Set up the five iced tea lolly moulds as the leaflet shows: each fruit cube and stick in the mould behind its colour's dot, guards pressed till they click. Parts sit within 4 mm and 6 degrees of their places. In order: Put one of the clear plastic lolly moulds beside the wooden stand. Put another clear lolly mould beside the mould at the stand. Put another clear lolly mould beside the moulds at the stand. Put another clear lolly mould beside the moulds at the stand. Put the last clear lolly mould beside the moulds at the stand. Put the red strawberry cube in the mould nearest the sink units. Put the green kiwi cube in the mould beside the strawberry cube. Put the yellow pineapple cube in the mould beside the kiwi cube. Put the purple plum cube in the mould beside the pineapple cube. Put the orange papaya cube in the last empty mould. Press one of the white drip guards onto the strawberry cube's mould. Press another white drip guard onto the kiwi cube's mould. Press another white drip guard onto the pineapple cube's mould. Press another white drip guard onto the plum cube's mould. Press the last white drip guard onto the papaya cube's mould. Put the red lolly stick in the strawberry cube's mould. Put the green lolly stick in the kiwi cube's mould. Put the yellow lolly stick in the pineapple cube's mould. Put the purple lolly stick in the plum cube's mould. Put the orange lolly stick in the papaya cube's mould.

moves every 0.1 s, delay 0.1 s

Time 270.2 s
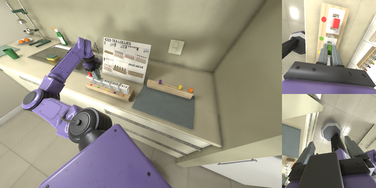C550 R592564236500600500515500401094e606541160 L423613383500600500538500593029e397583307 E546550

L500500500500500500500
L500496500
L500491500
L501482500
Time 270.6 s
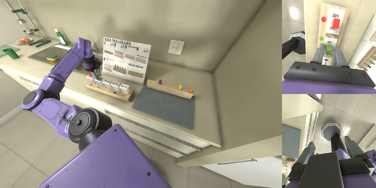C550 R592564236500600500515500401094e606541160 L423612383500600500538500592032e397583307 E546550

L501472500
L508470499
L520475497
L537484496
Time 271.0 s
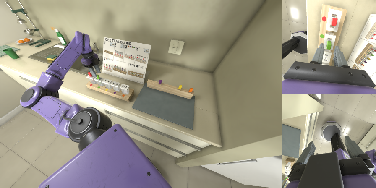C550 R592564236500600500515500401094e606541160 L424604383500600500538500593032e397579309 E546550

L553493494
L564500493
L570503491
L572504491
